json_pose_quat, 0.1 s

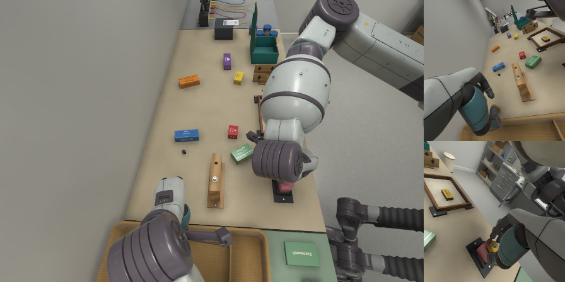R 535 32 98, -1 1 -100, -74 -68 0, 34, tips 21 31 153, 34 86 155, 9 85 155. L 794 251 175, 0 0 -100, -56 83 0, 12, tips 24 -35 133, 26 -80 135, 9 -55 93. Base. Camera 655 352 696, 21 -52 -83, -94 -33 -4
{"right": {"position": [0.535, 0.032, 0.098], "rotation": [0.003, -0.916, 0.402, 0.004], "gripper": 0.034, "thumb": [0.021, 0.031, 0.153], "index": [0.034, 0.086, 0.155], "middle": [0.009, 0.085, 0.155]}, "left": {"position": [0.794, 0.251, 0.175], "rotation": [0.000, 0.293, -0.956, -0.002], "gripper": 0.012, "thumb": [0.024, -0.035, 0.133], "index": [0.026, -0.080, 0.135], "middle": [0.009, -0.055, 0.093]}, "base": [0.000, 0.000, 0.000]}

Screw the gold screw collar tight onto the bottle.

{"right": {"position": [0.533, 0.031, 0.098], "rotation": [0.002, -0.924, 0.381, 0.000], "gripper": 0.035, "thumb": [0.022, 0.031, 0.153], "middle": [0.009, 0.086, 0.155]}, "left": {"gripper": 0.011, "thumb": [0.024, -0.036, 0.133], "index": [0.027, -0.080, 0.135]}}
